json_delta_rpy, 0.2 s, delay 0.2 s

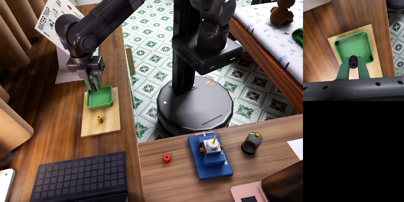R 155 -634 839, 0 0 -100, 51 86 0, 17. Camera 730 -655 1335, -61 26 -75, 45 89 -6

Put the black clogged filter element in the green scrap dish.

{"arm": {"position": {"x": -0.3, "y": -0.2, "z": -21.6}, "grip": 0.00}}
